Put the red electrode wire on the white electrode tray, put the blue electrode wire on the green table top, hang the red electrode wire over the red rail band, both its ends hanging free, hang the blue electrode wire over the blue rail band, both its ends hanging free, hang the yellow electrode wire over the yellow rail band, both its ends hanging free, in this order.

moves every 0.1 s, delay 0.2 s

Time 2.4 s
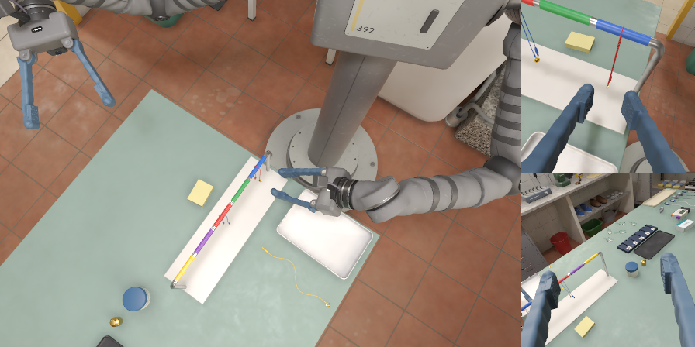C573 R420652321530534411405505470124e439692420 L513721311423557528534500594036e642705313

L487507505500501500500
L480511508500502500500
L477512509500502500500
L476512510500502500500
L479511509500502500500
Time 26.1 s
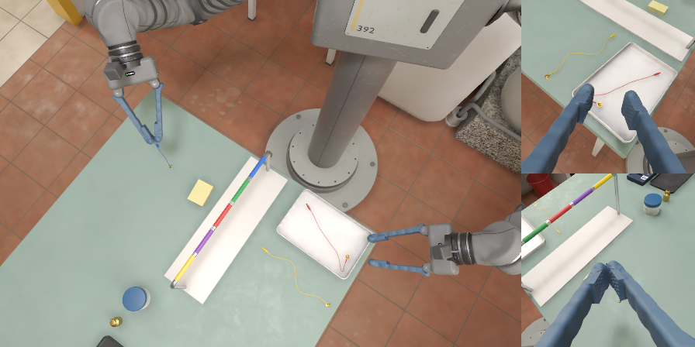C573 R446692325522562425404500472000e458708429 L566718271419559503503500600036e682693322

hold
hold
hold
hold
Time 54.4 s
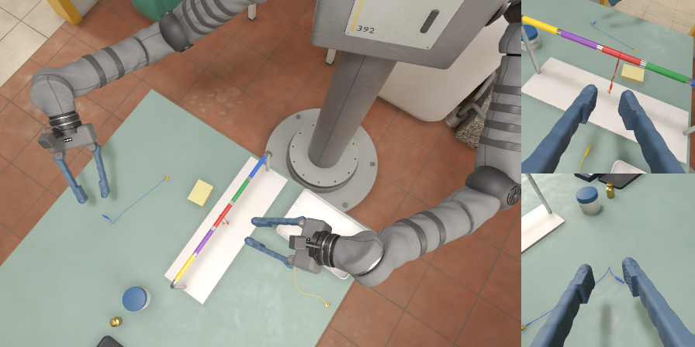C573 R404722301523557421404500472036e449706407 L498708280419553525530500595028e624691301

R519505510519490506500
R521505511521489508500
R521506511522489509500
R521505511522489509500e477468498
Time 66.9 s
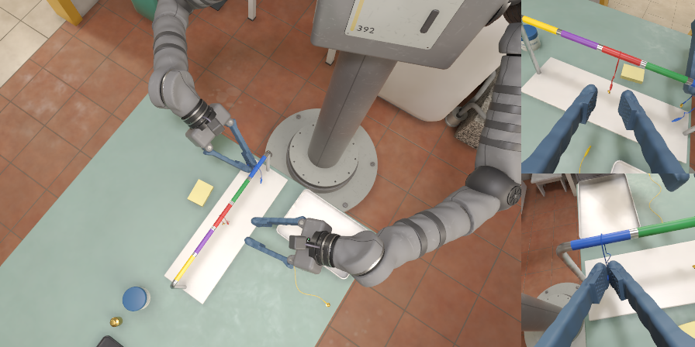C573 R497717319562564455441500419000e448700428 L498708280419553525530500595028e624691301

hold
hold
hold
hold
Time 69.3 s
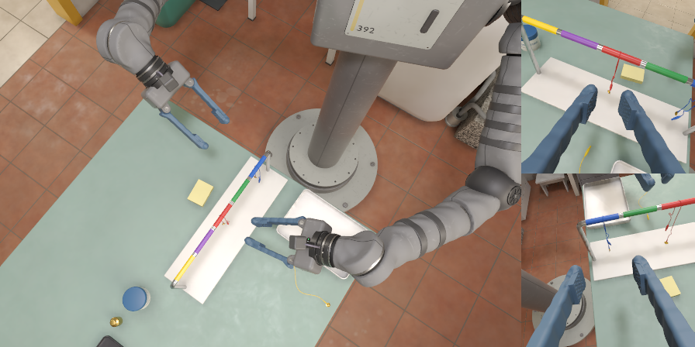C573 R477698333562564455441500419060e445689439 L498708280419553525530500595028e624691301

L501501499500498498500
L502503498499494496500
L504505496498489493500
L506507495498484490500
L508509494498481488500
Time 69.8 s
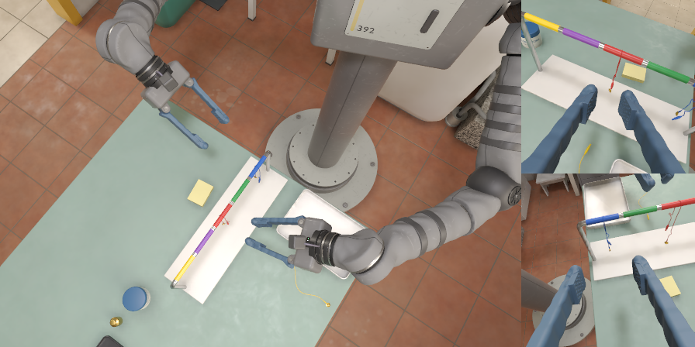C573 R477698333562564455441500419060e445689439 L499709279420555523527500596028e624691301

L508509495498479487500
L508509494499479487500
L508509494499478487500
L509509494500478486500
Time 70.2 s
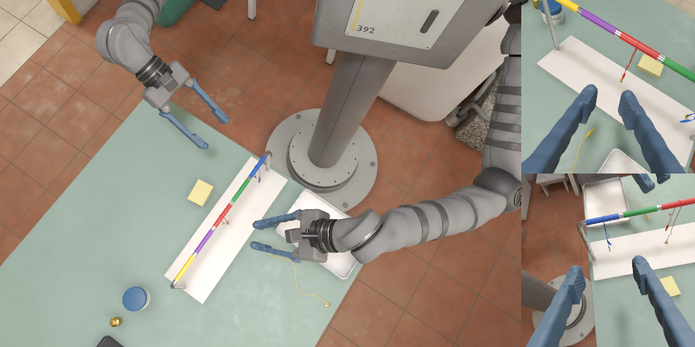C573 R477698333562564455441500419060e445689439 L501711278425565506508500600028e627690300

L508508494501478486500
L508508495502478486500
L509508494503478487500e486477489
L509508495503478487500e486471486
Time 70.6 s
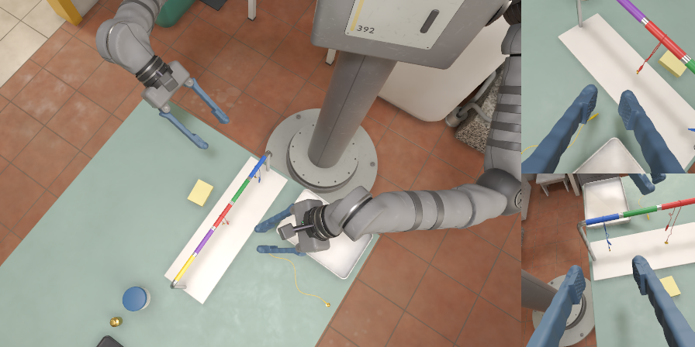C573 R477698333562564455441500419060e445689439 L504714276435576490484500599028e626687298

L510508495504478487500e484465485
L510509495505478487500e481463486
L509508496506478487500e479463488
L509508496506478488500e477464490
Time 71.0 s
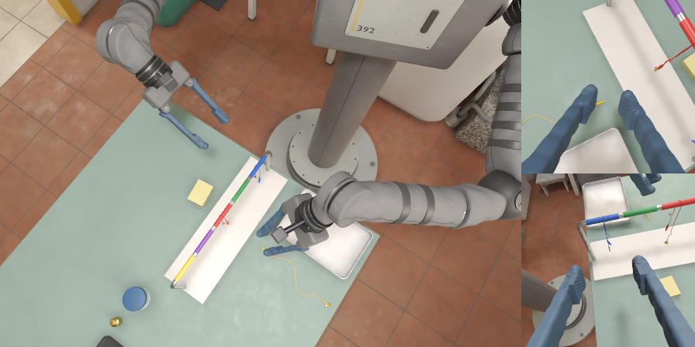C573 R477698333562564455441500419060e445689439 L506717275450584479461500592028e621679294

L509508496507478488500e477466492
L509508496508478489500e477467495
L510508496509478489500e476469497
L509508497509479490500e477472498
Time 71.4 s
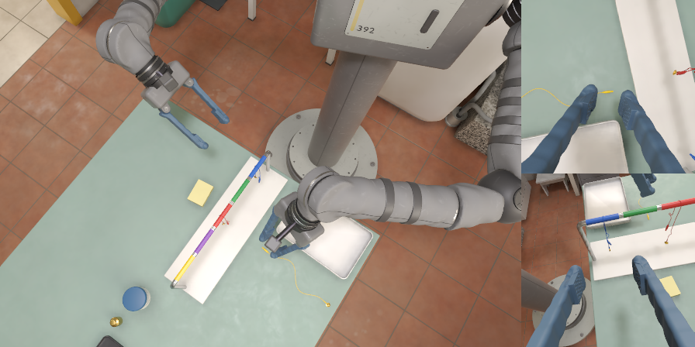C573 R477698333562564455441500419060e445689439 L509720273467591476440500580028e615668291

L509508497510479490500e477475500
L509508498510479491500e478482502
L509508497511478492500
L509508498511478492500
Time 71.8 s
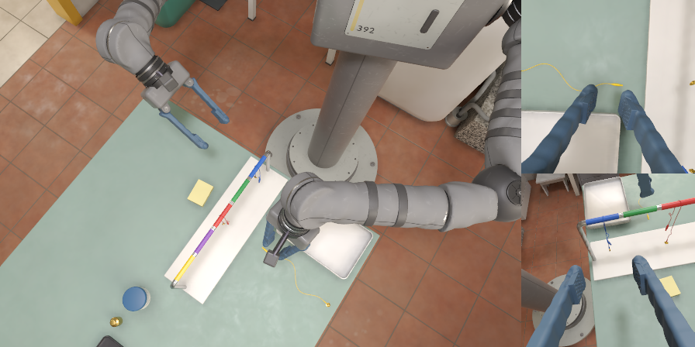C573 R477698333562564455441500419060e445689439 L512722272482596479423500564028e608659290

L508508498512478493500
L508508498512479494500
L507507499511480495500
L507506499510483496500
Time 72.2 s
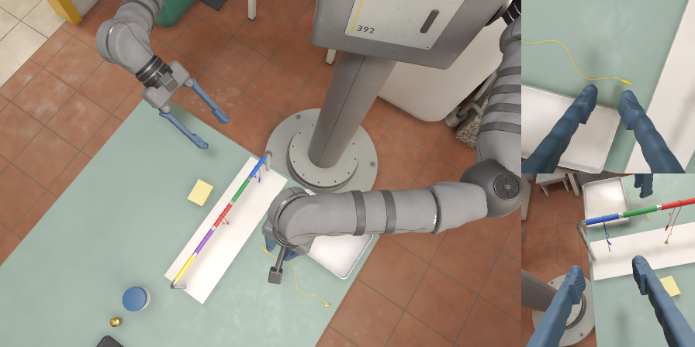C573 R477698333562564455441500419060e445689439 L515725271494599489410500544028e602657291

L504504499507487497500
L503503500
L501501500502496499500
L501501500
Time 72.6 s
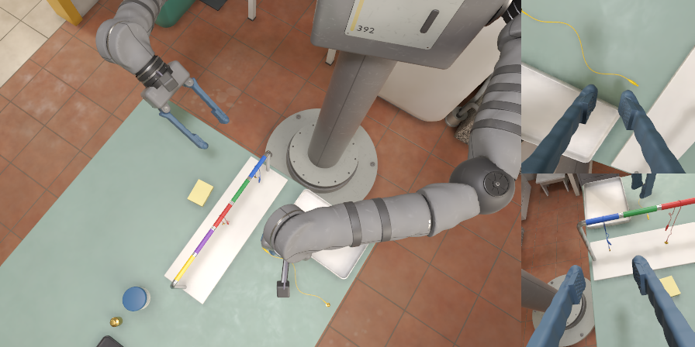C573 R477698333562564455441500419060e445689439 L517727271499600499404500527028e598657293

hold
hold
L500507498
L499514497
L499526495500501500500
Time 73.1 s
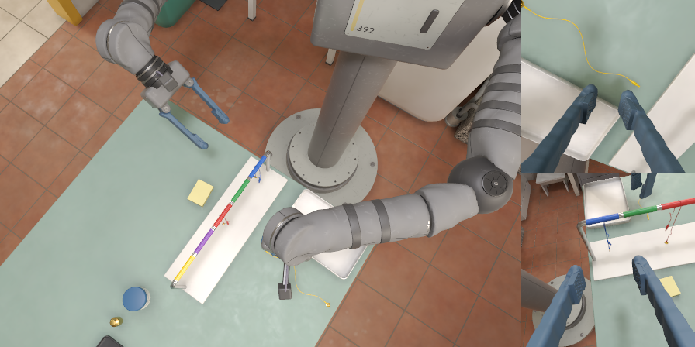C573 R477698333562564455441500419060e445689439 L517727271500600500403500525028e597657293

L498533493
L499536494
L499533494
L500526497
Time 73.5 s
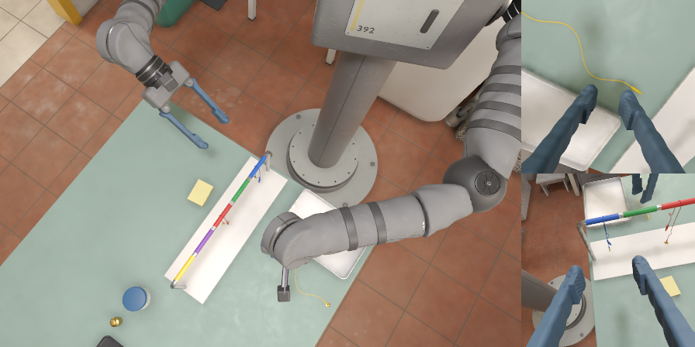C573 R477698333562564455441500419060e445689439 L517733270500600500403500526028e596661294

L499518498
L499511500
hold
hold
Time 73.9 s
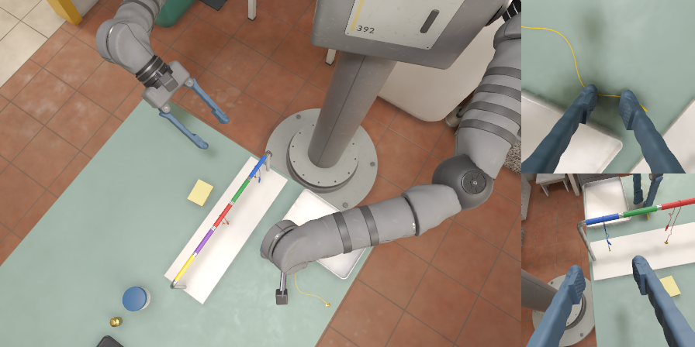C573 R477698333562564455441500419060e445689439 L516742269500600500403500526028e594665296

L500503499500500500490
L500503499500500500490
L500503499500500500490
hold
hold
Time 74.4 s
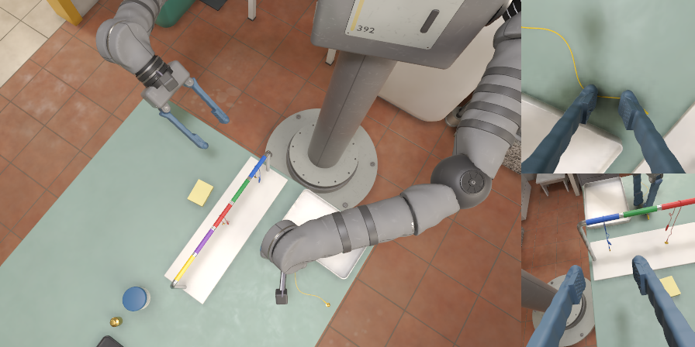C573 R477698333562564455441500419060e445689439 L516743269500600500403500526028e594666297

L500502500500500500491
L500502500500500500491
L500502500500500500491
hold
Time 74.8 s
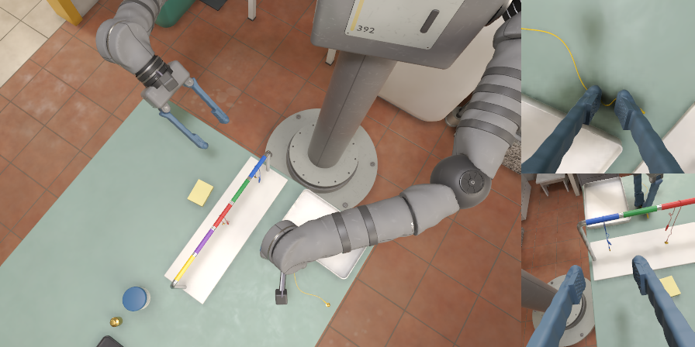C573 R477698333562564455441500419060e445689439 L516743268500600500403500526018e594666297

L501502500500500500495
hold
hold
hold
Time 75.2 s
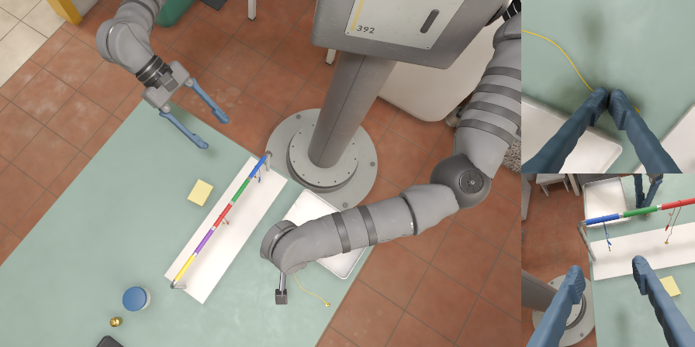C573 R477698333562564455441500419060e445689439 L516744268500600500403500526001e594666297

hold
hold
hold
hold
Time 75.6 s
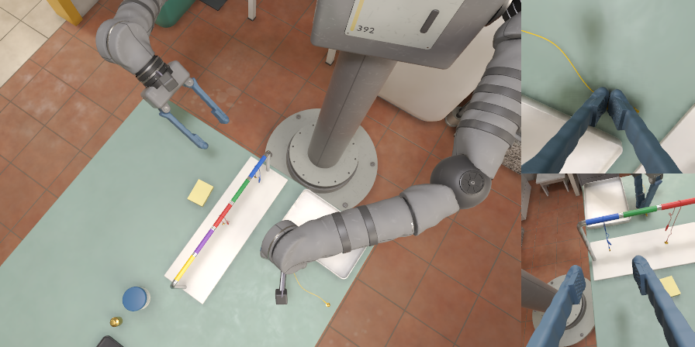C573 R477698333562564455441500419060e445689439 L516744268500600500403500526001e594666297

hold
hold
hold
hold
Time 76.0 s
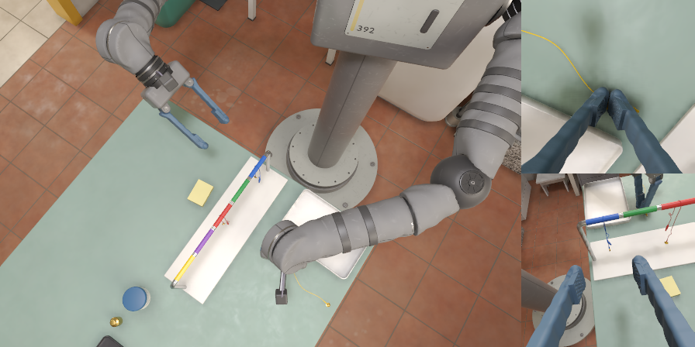C573 R477698333562564455441500419060e445689439 L516744268500600500403500526001e594666297

hold
hold
hold
hold
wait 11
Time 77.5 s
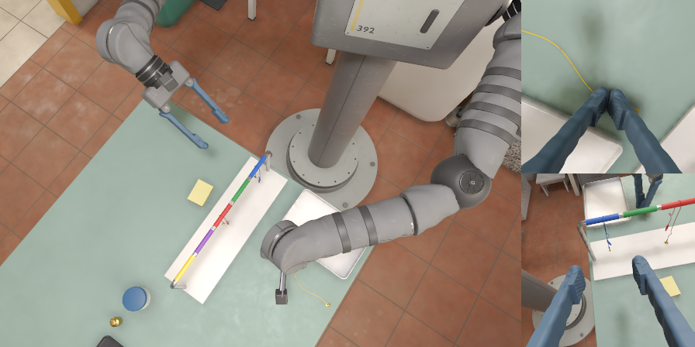C573 R477698333562564455441500419060e445689439 L516744268500600500403500526001e594666297

hold
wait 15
L500499500
L500496500499501500500
L498484499498504501500
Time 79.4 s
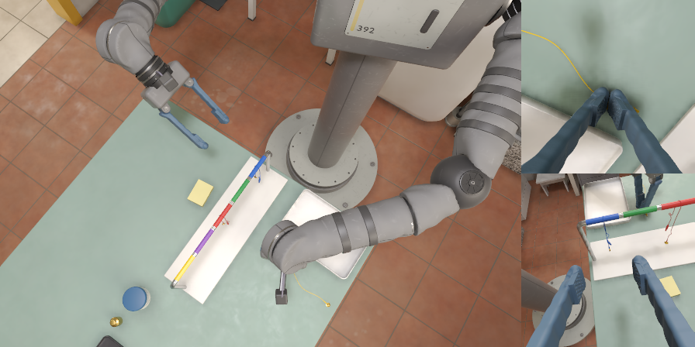C573 R477698333562564455441500419060e445689439 L516744268500600500403500526001e594666297

L495471498495507502500
L493457496493510502500
L491451496491512503500e509475490
L489447495490514504500
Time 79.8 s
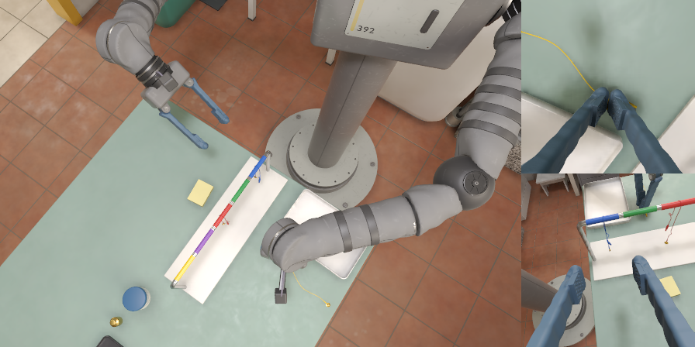C573 R477698333562564455441500419060e445689439 L516740268499600498404500529001e595664296

L487446495489516505500
L485446494488518507500
L483447493487519507500
L482448493487520508500
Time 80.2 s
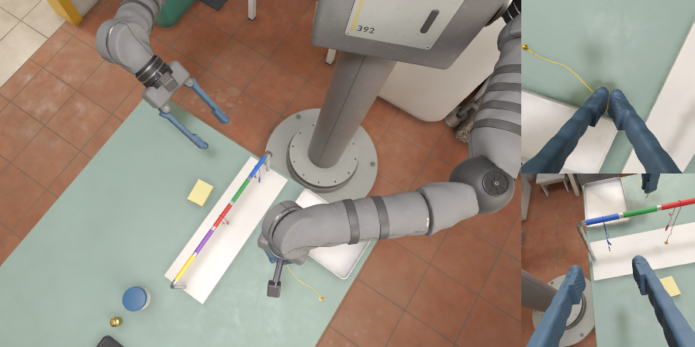C573 R477698333562564455441500419060e445689439 L512724267494599488409500542001e598656292

L479448493488520509500
L477449492488520510500
L475450491489520511500
L473451491489520511500
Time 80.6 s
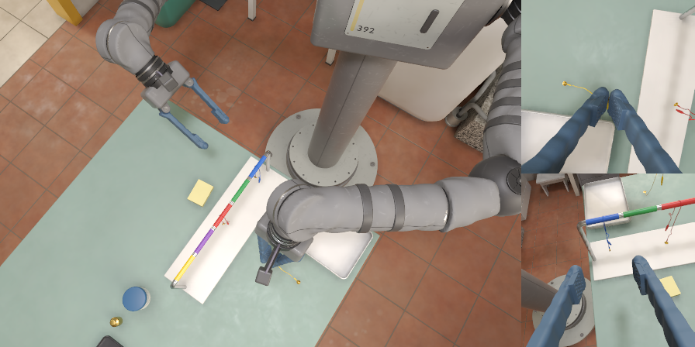C573 R477698333562564455441500419060e445689439 L507708264482596476420500561001e601647290

L471451491490519512500e505493498
L469452490491519512500
L467453490491519513500
L466454490492520514500
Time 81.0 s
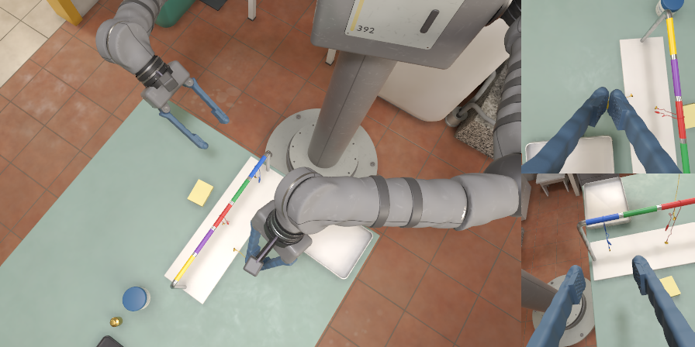C573 R477698333562564455441500419060e445689439 L499692262466589471435500576001e604643289

L466454490492520514500
L465454490493520515500
L464454491494519515500
L463456494495519515500
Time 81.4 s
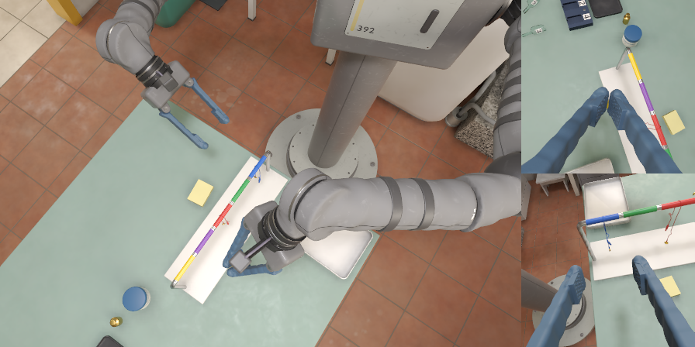C573 R477698333562564455441500419060e445689439 L488678259448581472453500588001e603642289

L461458498495519516500
L459465504496519516500
L458472511497519516500
L459482515497518515500
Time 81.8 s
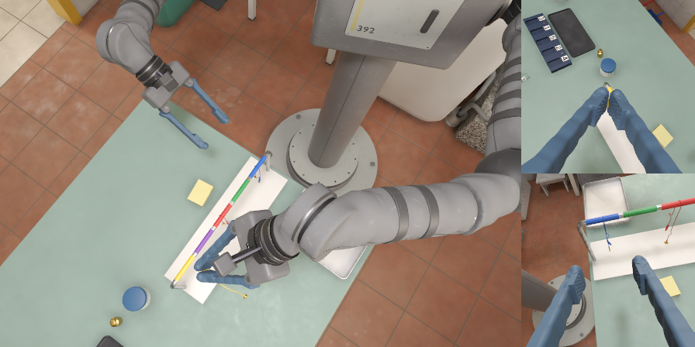C573 R477698333562564455441500419060e445689439 L477663256432570481472500596001e599641291

L461490517498516514500
L467496517499513511500
L473498515500510509500
L480500512500507507500
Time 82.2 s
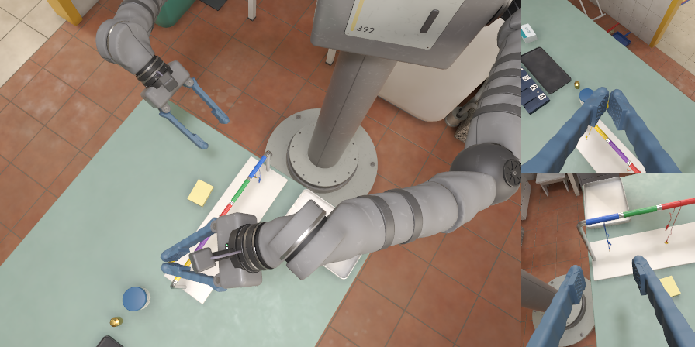C573 R477698333562564455441500419060e445689439 L464656260419558494492500600001e591644294

L486499509500505505500
hold
hold
hold
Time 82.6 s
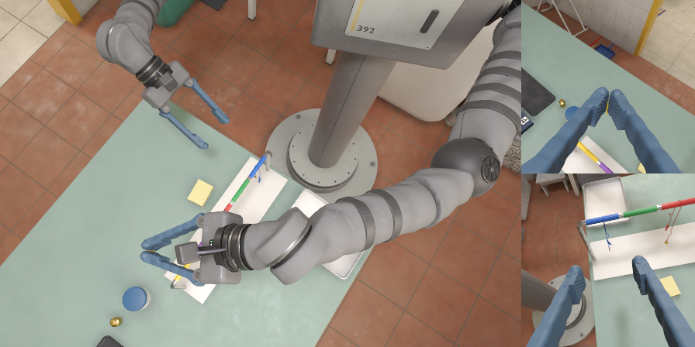C573 R477698333562564455441500419060e445689439 L457656264414551502502500600001e585646297

hold
hold
hold
hold
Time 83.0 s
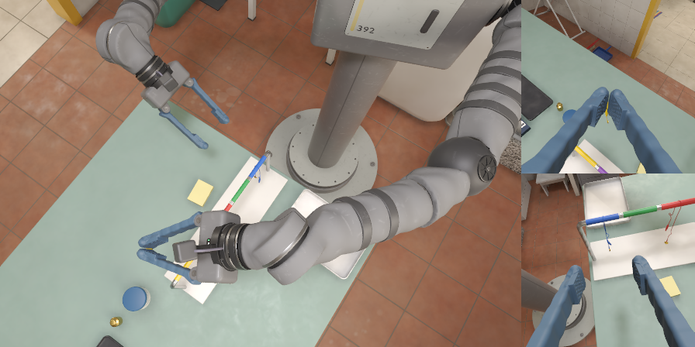C573 R477698333562564455441500419060e445689439 L456656265414550503503500600001e585647298

hold
hold
hold
hold
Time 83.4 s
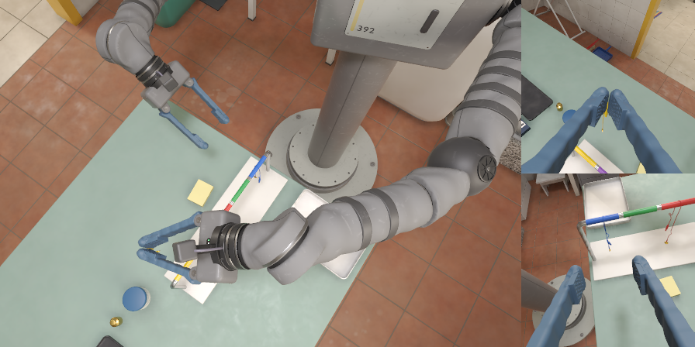C573 R477698333562564455441500419060e445689439 L456656265413550503503500600001e585647298

hold
hold
hold
hold
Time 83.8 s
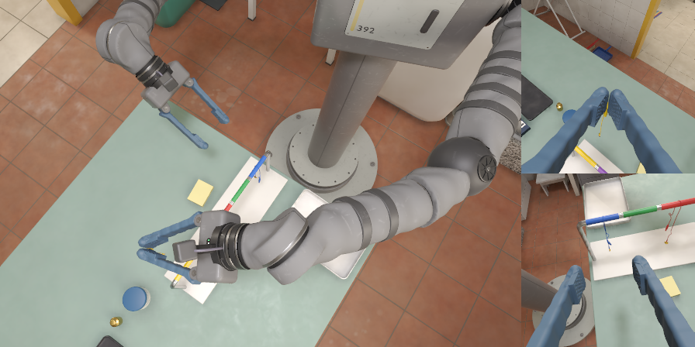C573 R477698333562564455441500419060e445689439 L456656265414550503503500600001e585647297

hold
hold
hold
hold
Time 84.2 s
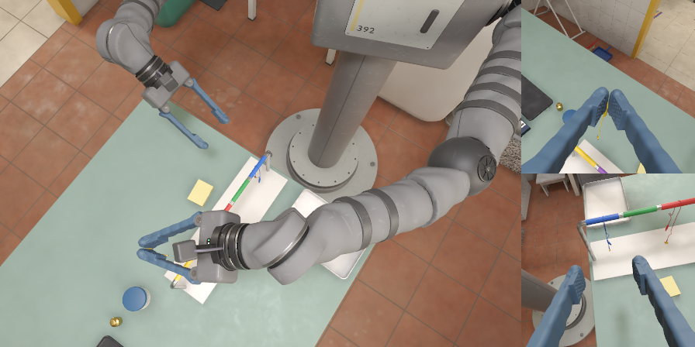C573 R477698333562564455441500419060e445689439 L456656265414550503503500600001e585647297

hold
hold
hold
hold
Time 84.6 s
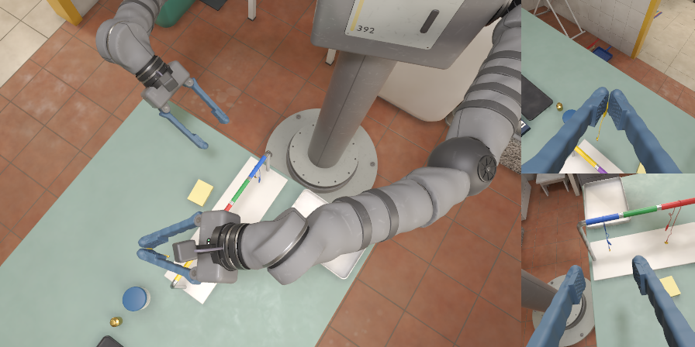C573 R477698333562564455441500419060e445689439 L456656265414550503503500600001e585647297

hold
L500502500
L500511500
L500522500500499500500
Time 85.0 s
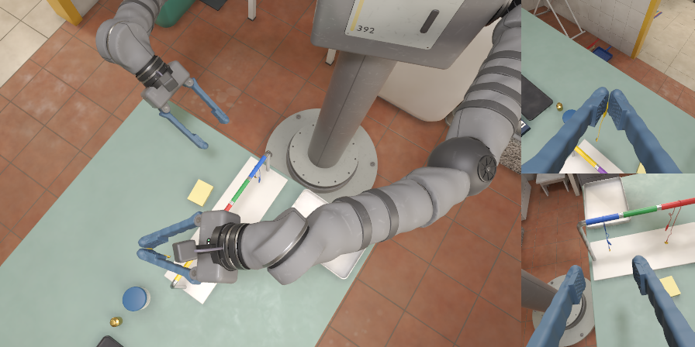C573 R477698333562564455441500419060e445689439 L456656265414550503503500600001e585647297

L501536499500498500500
L502546498500497500500e507534501
L507552495
L514553491500498500500
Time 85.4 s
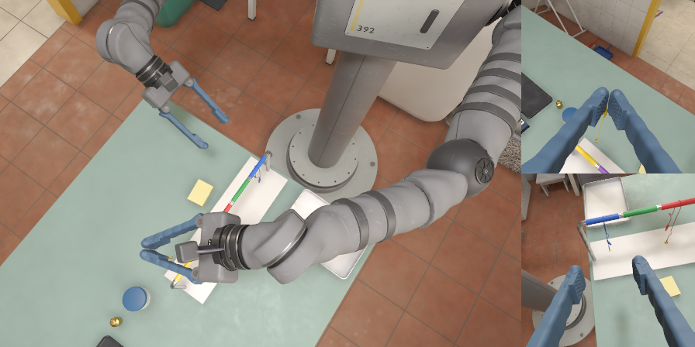C573 R477698333562564455441500419060e445689439 L456661265413550502502500600001e585650297

L524549484
L531546479
L534545477
L531546479
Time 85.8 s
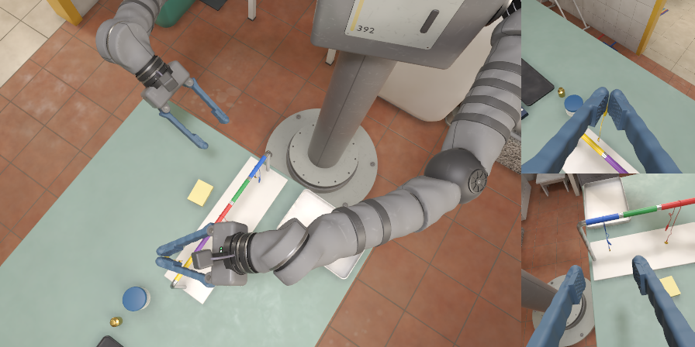C573 R477698333562564455441500419060e445689439 L459677262413550500500500600001e590661297

L521549486
L511553493
L503555499
L498553502
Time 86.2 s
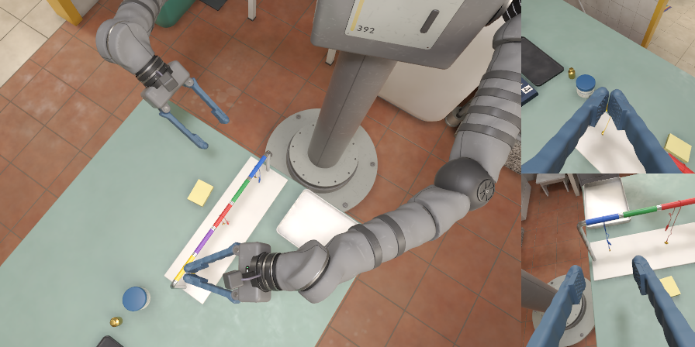C573 R477698333562564455441500419060e445689439 L469691256413550500500500600001e598670296

L496545503
L496536503
L497522503
hold
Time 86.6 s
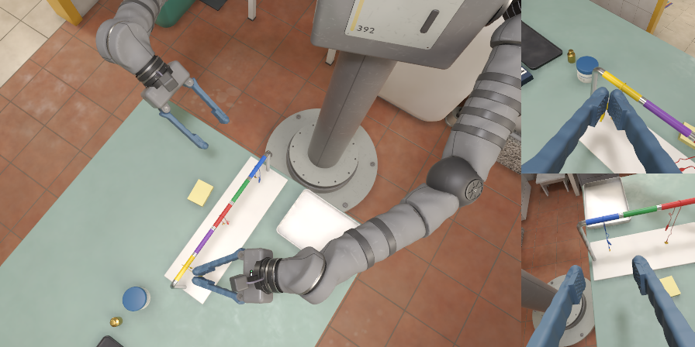C573 R477698333562564455441500419060e445689439 L469708256413550500500500600001e596677300

hold
hold
L500501500
hold
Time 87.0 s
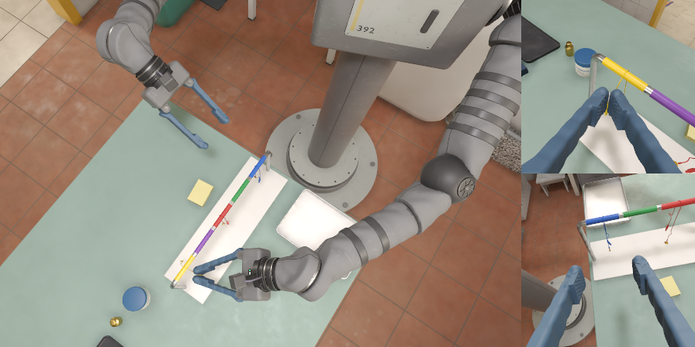C573 R477698333562564455441500419060e445689439 L468713256413550500500500600001e595680302

hold
hold
hold
hold
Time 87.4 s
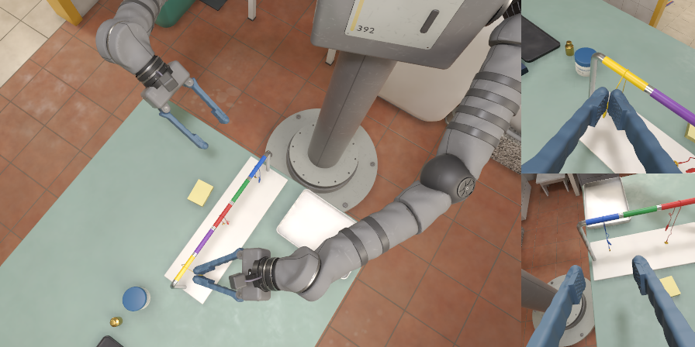C573 R477698333562564455441500419060e445689439 L468713256413550500500500600001e595680302

hold
hold
hold
hold
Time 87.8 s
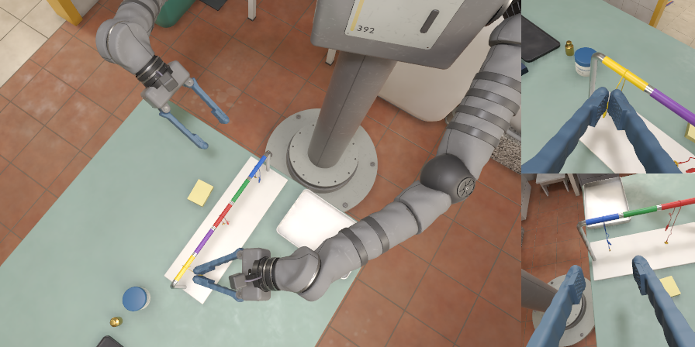C573 R477698333562564455441500419060e445689439 L468713256413550500500500600001e595680302

hold
hold
hold
hold
